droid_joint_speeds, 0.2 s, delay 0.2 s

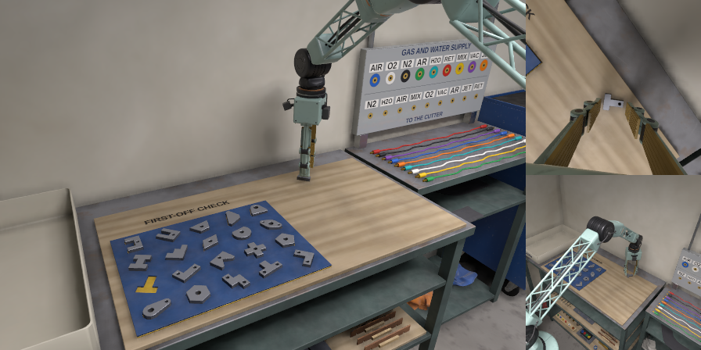R joints 93 57 69 0 54 -45, -19 -974 919, 0 0 -100, -74 -67 0, 62. Torso joints 154. Base. Camera 714 -21 1485, -45 -77 -45, -86 51 0

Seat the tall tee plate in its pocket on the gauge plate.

[0.00, 0.02, 0.00, 0.00, -0.03, 0.00, 0.65, 0.000, 0.000, 0.000, 0.00]
